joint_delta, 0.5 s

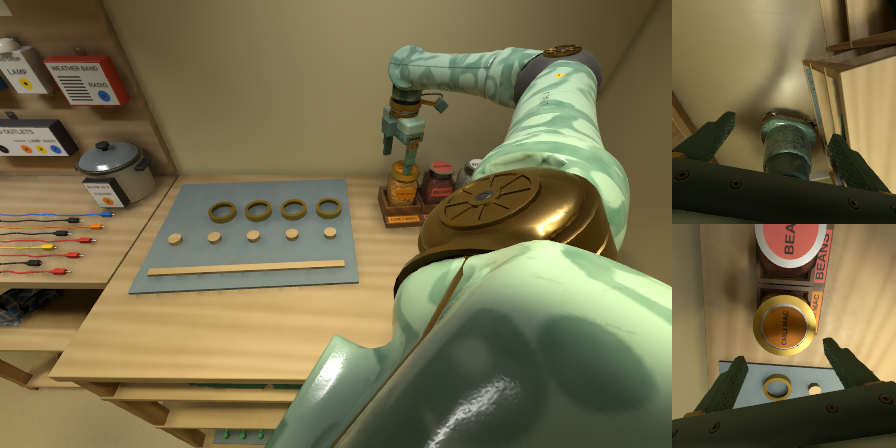R joints 56 97 -66 71 127 -94 130, 284 -704 173, -2 0 -100, -79 61 1, 89. L joints 62 -23 21 65 40 -163 65, 570 149 186, -3 0 -100, 0 -100 0, 110. Torso joints 402. Base. Head -59 45. Camera 87 -71 582, 36 -61 -70, -86 -51 0

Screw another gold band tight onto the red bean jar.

R507480515508489481317500 B500500500
